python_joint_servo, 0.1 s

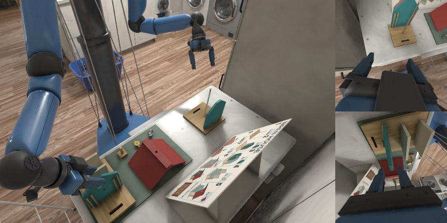R joints 33 41 52 27 -107 -115, 577 -427 1037, 3 50 -87, -100 6 0, 38. L joints 31 -14 121 34 -84 -55, 431 281 1021, 57 -30 -76, -47 -88 0, 94. Torso joints 833. Base. Camera 903 -462 1605, -47 49 -74, 71 71 2
right.servo_j([0.583, 0.721, 0.909, 0.472, -1.874, -2.004])
right.gripper.move(0.038)
left.servo_j([0.534, -0.253, 2.113, 0.587, -1.465, -0.963])
left.gripper.move(0.094)
torso.move(0.833)
base.move(0.000, 0.000, 0.000)

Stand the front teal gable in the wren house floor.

right.servo_j([0.585, 0.727, 0.865, 0.467, -1.840, -2.024])
